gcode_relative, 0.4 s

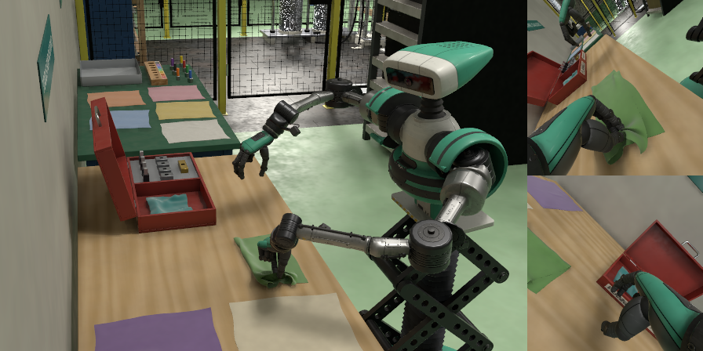R 497 -273 145, 10 0 -100, 98 16 10, 56, tips 15 11 125, 24 82 126, 6 83 125, -10 40 66, -22 39 59. L 524 112 28, -1 -5 -100, 0 100 -5, 0, tips 15 -35 125, 24 -50 125, 7 -48 125, -10 -43 56, -22 -42 50. Base. Camera 978 1469 951, -26 -87 -41, -96 28 2

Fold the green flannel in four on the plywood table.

T1 G91 G1 X-1.8 Y-4.9 Z2.2 A0.0 B0.4 C0.0 S55.8
T2 G91 G1 X0.1 Y1.1 Z-1.9
